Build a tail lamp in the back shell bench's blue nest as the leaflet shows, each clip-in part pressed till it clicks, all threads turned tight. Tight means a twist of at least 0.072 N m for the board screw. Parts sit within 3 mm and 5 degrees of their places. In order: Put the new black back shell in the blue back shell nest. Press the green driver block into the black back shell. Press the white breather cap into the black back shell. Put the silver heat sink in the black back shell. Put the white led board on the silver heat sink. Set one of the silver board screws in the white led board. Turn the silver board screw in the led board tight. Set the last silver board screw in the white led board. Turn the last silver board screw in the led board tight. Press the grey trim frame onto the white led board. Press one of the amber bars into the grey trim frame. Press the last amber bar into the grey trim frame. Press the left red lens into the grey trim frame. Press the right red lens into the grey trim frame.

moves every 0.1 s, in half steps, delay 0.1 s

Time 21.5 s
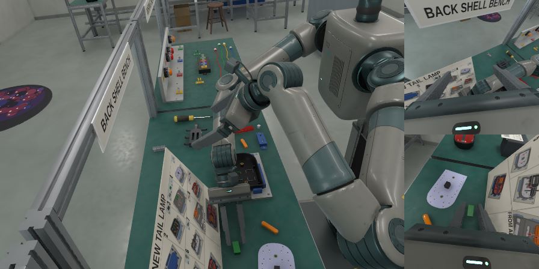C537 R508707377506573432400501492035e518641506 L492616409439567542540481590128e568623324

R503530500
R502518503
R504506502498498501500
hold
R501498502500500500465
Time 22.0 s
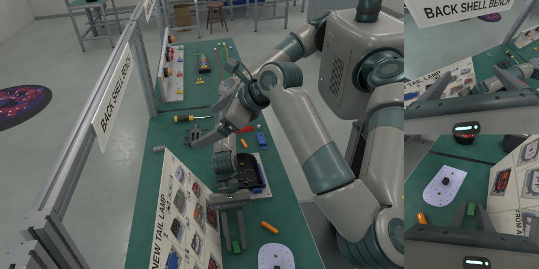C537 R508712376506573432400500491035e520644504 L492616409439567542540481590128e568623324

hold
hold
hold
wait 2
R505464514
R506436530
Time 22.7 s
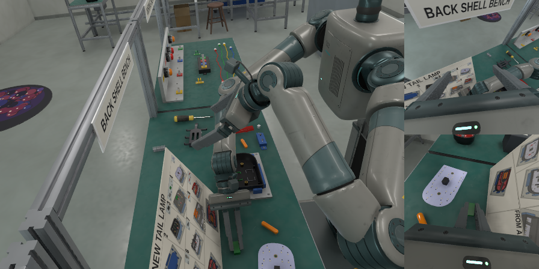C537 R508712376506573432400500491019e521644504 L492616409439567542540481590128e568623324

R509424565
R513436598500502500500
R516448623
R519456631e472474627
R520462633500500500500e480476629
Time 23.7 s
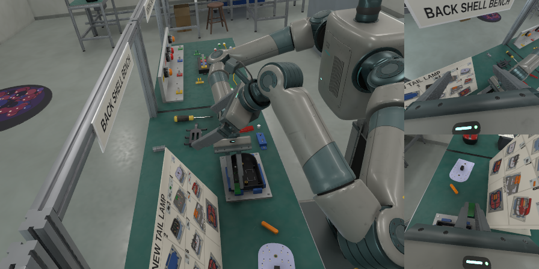C537 R514692424503573432400499495019e512633551 L492616409439567542540481590128e568623324

R519512635500502500500e535496630
R518522627e539496619
R515542595
R510558559
R507558527
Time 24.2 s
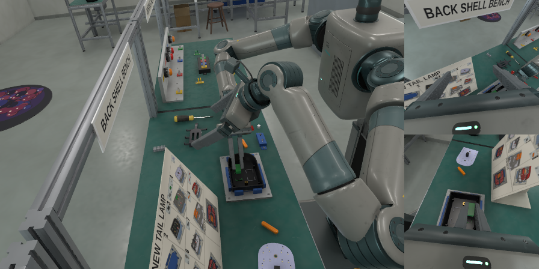C537 R518698450502573432400499496019e520633579 L492616410439567542540481590128e568623324

R502544510
R502524503
hold
hold
R501498502
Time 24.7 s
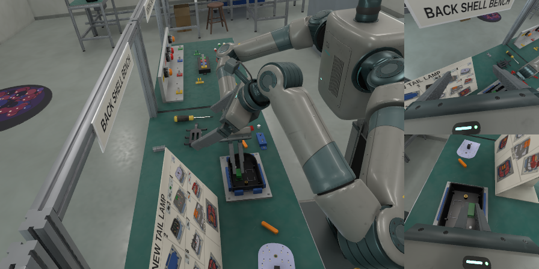C537 R518705452503573432400500496019e523638581 L492616409439567542540481590128e568623324

hold
hold
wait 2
R503502500
R500506500499500498500
R500506500
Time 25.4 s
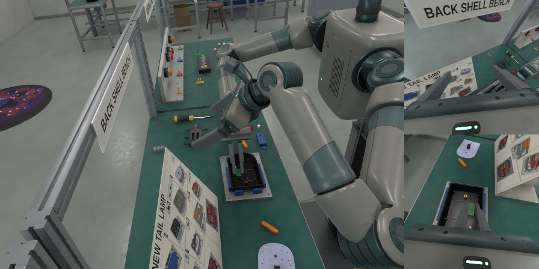C537 R518706452503573432400500496019e523638581 L492616409439567542540481590128e568623324

R501504502
R503504500
R503508500
R503510500
R501510502
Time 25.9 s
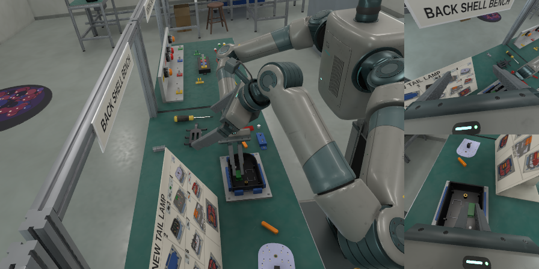C537 R517708452503573432400500496019e523639580 L492616409439567542540481590128e568623324

R502506503
hold
hold
R502512503
R502518503
R502524503
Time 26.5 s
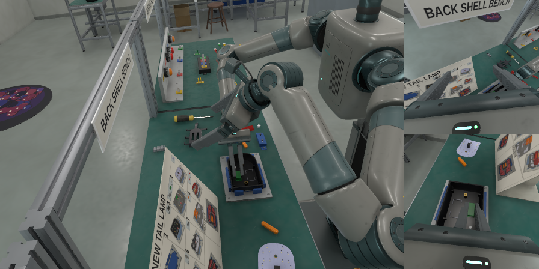C537 R517708452503572431400500495019e523640581 L492616409439567542540481590128e568623324

R502528503
R502530503
hold
hold
R502532503
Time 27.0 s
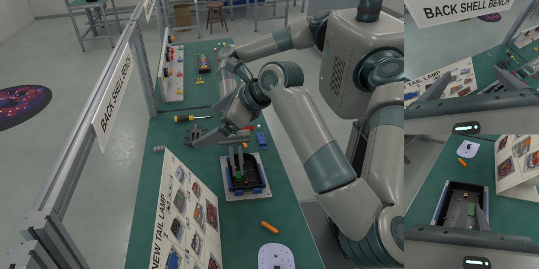C537 R517708452503571430400500495019e524640581 L492616410439567542540481590128e568623324

R502536503
hold
hold
hold
R502518503e495500489
R502504503507502500510e491490491
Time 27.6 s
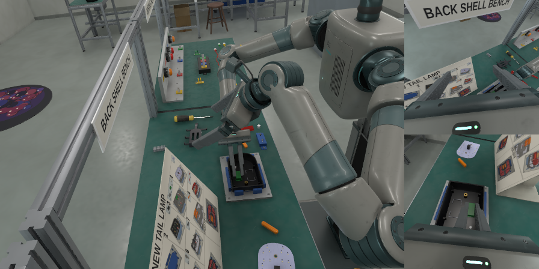C537 R517708452503571429400500495019e524641581 L493616410438567542540481590128e568623324

R502500503507502500507
hold
hold
hold
hold
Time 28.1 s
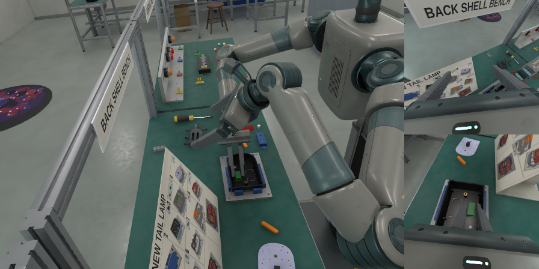C537 R517709452503573432400500496026e523639580 L492616409439567542540481590128e568623324

hold
hold
hold
R501460504
R500424514500502500500
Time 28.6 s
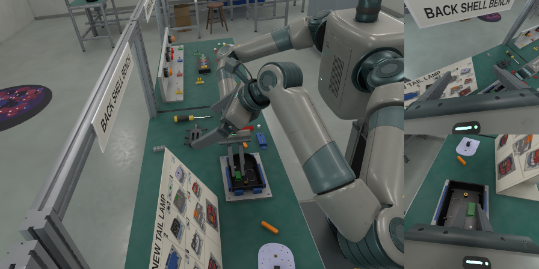C537 R517709452503573432400500496026e523639580 L492616409439567542540481590128e568623324

R493408546502510499500
R488422584504518499500
R480438614504524499500e544448604
R478450633504526499507e559450612
R477458641504528499500e573450618
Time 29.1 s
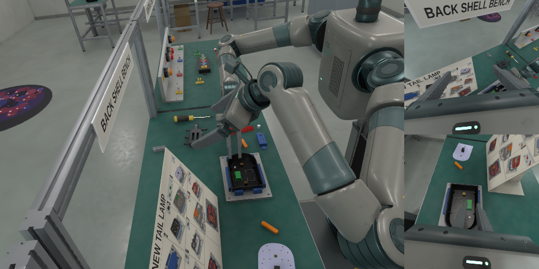C537 R515693464496574433400500506026e526630593 L492616409439567542540481590128e568623324

R476464644506530498507e581452612
R475472645506532498500e589454606
R473478646506532498500e595458597
R476490647506530498500e600462591
R475498649506530498500e602464580
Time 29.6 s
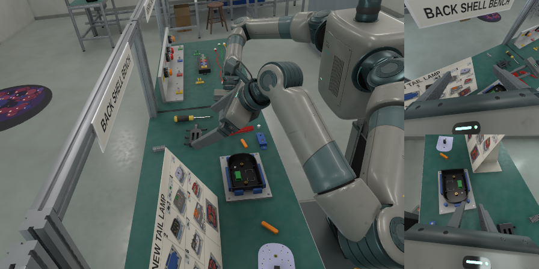C537 R509685496482577439404501529040e546619618 L492616410439567542540481590128e568623324

R475506649506530498500
R475510649506530498500
R477512648505530497500
R478512640506530498500
R486508598504520499500
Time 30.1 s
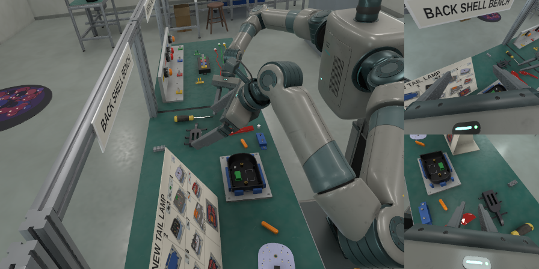C537 R504686530470580448414501551040e570612634 L492616410439567542540481590128e568623324

hold
R498500511
hold
hold
hold
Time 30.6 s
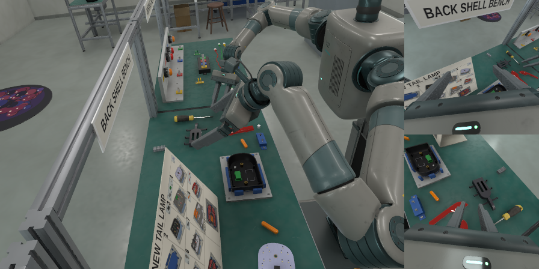C537 R502687543466581452418500558040e578610638 L492616410439567542540481590128e568623324

hold
hold
R503498498
hold
hold
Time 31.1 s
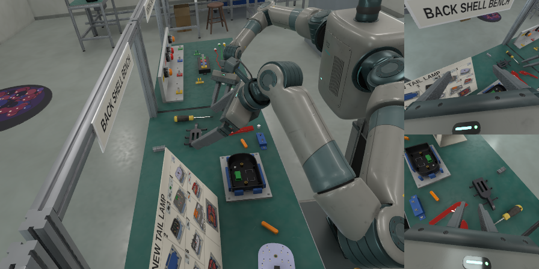C537 R502687542466581452419500558040e578610638 L492616410439567542540481590128e568623324

R502498499
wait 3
L502502506
L499508516502502499500
L495516528500504497500
L491524543502506496500e467514523
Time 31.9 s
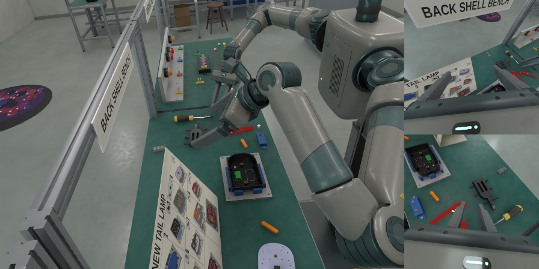C537 R502687542466581452418500558040e578610637 L492617411439567542540480589128e567624325

L489532557501508494500e457516530
L490538573503510493500e450520537
L491544585501512492500e442524546
L494550599501514492500e436528555
L498556612501516492500e433528562
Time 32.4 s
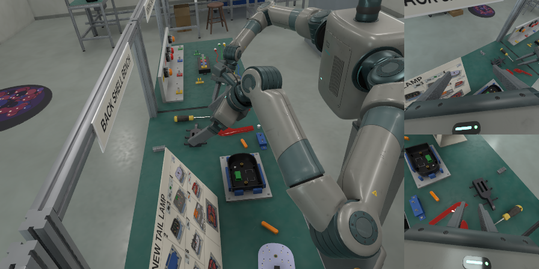C537 R502687542466581452418500558040e578610637 L489626426446570547545477586128e558627332

L502560625501518492500e431526568
L510564637499520491500e426526579
L520564647497522492500e422526591
L531566652495522493500e424526597
L541568657494524495500e425522606
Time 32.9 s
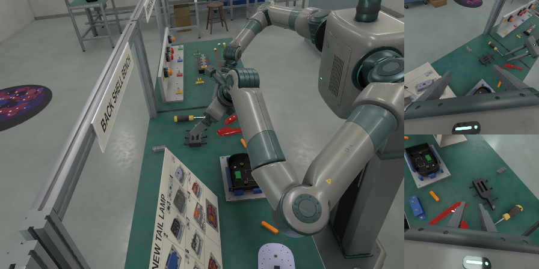C537 R502687542466581452419500558040e578610637 L491640456459574553556474579128e542633348

L553568659494526495500e430516610
L563566656492528496500e434512615
L575566652492528499500e442510619
L583566647491528501500e447506623
L589564638490528502500e454502623
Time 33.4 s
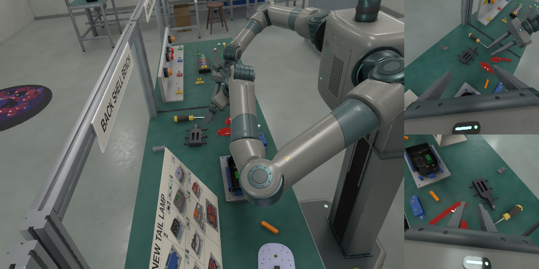C537 R502687542466581452419500558040e578610637 L504656492472578555570477567128e526637374

L596564626488528504500e460500621
L599560616489528505500e467496621
L600558604490526507500e476494615
L598554590490526507500e481492609
L594552578491524509500e487490604
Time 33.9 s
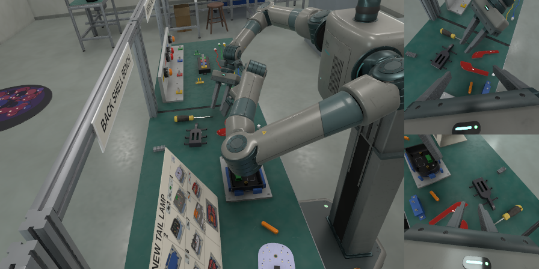C537 R502687542466581452418500558040e578610637 L525671519480582553584486553128e517636402

L589548567491524509500e492490596
L581544556491522509500e495488587
L573538544491520509500e498488577
L564534536493516507500e500490566
L554528528495514506500e502492555
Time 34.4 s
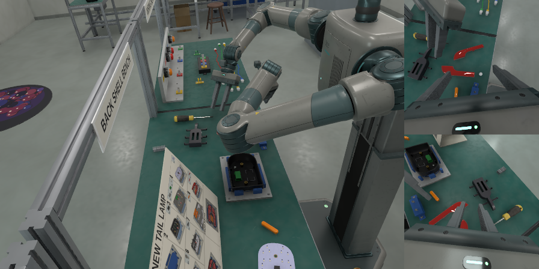C537 R502687542466581452418500558040e578610637 L543681533483585550592496538128e516634423

L544522521496512505500e503494542
L532516514498510504500e502492530
L522510507500506503500
L511504502
hold
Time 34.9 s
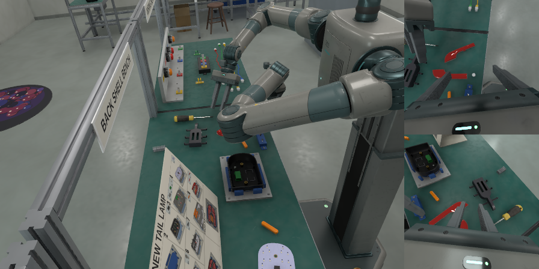C537 R502687542466581452418500558040e578610637 L551686537484586549595500531128e516632433

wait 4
L503496498
L505496497
hold
hold
hold
L502546499498500501460
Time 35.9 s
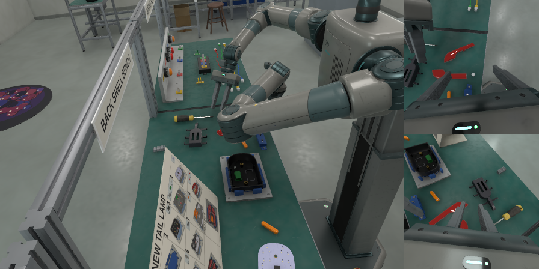C537 R502687542466581452418500558040e578610637 L551686537484586549595500531128e516632433

L502590499498500501460
L502592496498500501460
L502558496501500502460
L502524496501500502460
L503510498500500500476
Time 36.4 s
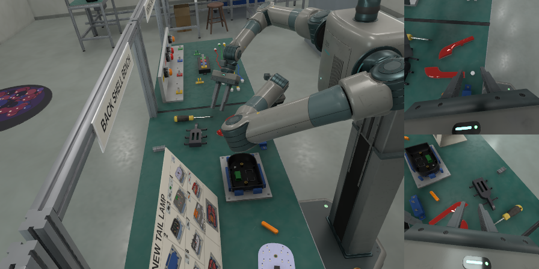C537 R502687542466581452418500558040e578610637 L551699537484586549595500531048e519641432

hold
hold
hold
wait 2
L499516506e502504503
L496534512503500500500e508514504
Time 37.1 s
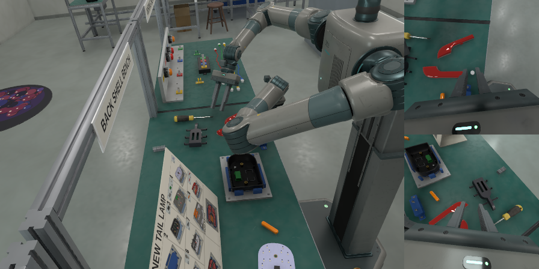C537 R502687542466581452418500558040e578610637 L551701537484586549595500531024e520642431

L498544514
L499540508
L500534503
L502530499
L503520498
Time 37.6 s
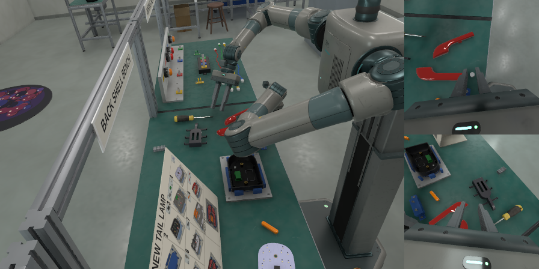C537 R502687542466581452418500558040e578610637 L551709540484585549595500531024e522647432

hold
hold
L502498499500500500476
hold
hold
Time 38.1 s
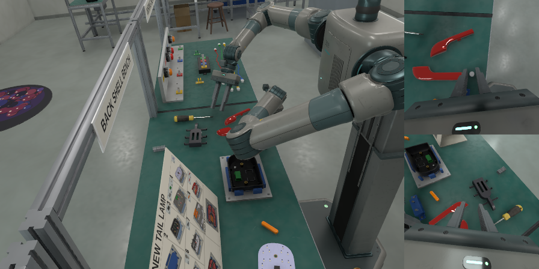C537 R502687542466581452418500558040e578610637 L551712540484585549595500531019e523649431

hold
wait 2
L499462496
L496428488500496500500
L482412461500480500500e478456486
L468422430500464500500e481466467
